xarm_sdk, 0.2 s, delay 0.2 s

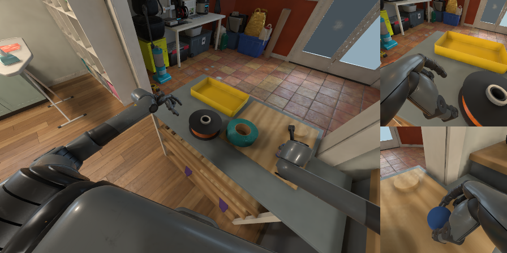R 556 -328 890, 53 11 -84, 12 -99 -6, 29, tips 16 14 124, 26 74 125, 6 44 70, -13 40 62. L 604 265 934, 11 -64 -76, -97 -25 6, 44, tips 17 -5 124, 27 -87 125, 6 -44 75, -13 -40 67. Base. Camera 121 25 1438, 59 20 -78, 32 -95 0
right.set_servo_cartesian([556.4, -327.9, 890.0, -176.0, -32.9, 4.9])
right.set_gripper_position(253)
right.move_thumb(15.6, 14.0, 123.6)
right.move_index(26.0, 74.2, 125.1)
right.move_middle(5.6, 43.9, 69.7)
right.move_ring(-13.2, 40.5, 61.9)
left.set_servo_cartesian([604.3, 265.2, 934.1, 175.1, -40.2, -72.4])
left.set_gripper_position(388)
left.move_thumb(16.9, -5.2, 123.8)
left.move_index(27.2, -87.3, 125.1)
left.move_middle(5.6, -43.8, 75.3)
left.move_ring(-13.1, -40.0, 66.8)
base.move(0.0, 0.0, 0.0)

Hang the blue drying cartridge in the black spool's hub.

right.set_servo_cartesian([556.3, -328.9, 899.1, -176.1, -32.7, 4.9])
right.set_gripper_position(123)
right.move_thumb(18.6, 29.1, 121.6)
right.move_index(25.0, 58.3, 121.1)
right.move_middle(5.6, 44.0, 64.9)
right.move_ring(-13.3, 41.5, 57.1)
left.set_servo_cartesian([604.7, 264.9, 933.9, 175.1, -40.2, -72.4])
left.move_thumb(17.0, -5.2, 123.9)
left.move_index(26.9, -88.1, 125.1)
left.move_middle(5.6, -43.8, 75.4)
left.move_ring(-13.2, -39.8, 66.5)
